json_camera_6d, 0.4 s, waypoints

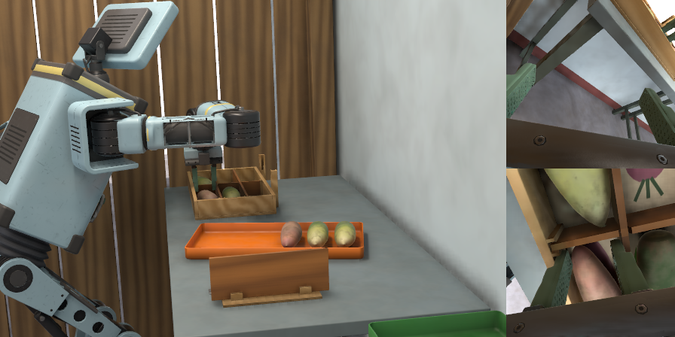R -145 54 2309, 4 97 24, 99 -7 12, 42. L -508 85 2525, 97 24 -5, 4 -37 -93, 110. Base. Camera 585, -5 -98 -21
{"right": {"position": [-0.145, 0.054, 2.309], "rotation": [-0.131, -0.236, 0.963, 0.990, -0.073, 0.117], "gripper": 0.042}, "left": {"position": [-0.508, 0.085, 2.525], "rotation": [0.247, -0.894, 0.373, 0.043, -0.375, -0.926], "gripper": 0.110}, "base": [0.000, 0.000, 0.000]}

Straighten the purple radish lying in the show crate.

{"right": {"position": [-0.145, 0.056, 2.309], "rotation": [-0.131, -0.236, 0.963, 0.990, -0.074, 0.117], "gripper": 0.035}, "left": {"position": [-0.508, 0.085, 2.525], "rotation": [0.247, -0.894, 0.374, 0.043, -0.375, -0.926], "gripper": 0.110}, "base": [0.000, 0.000, 0.000]}
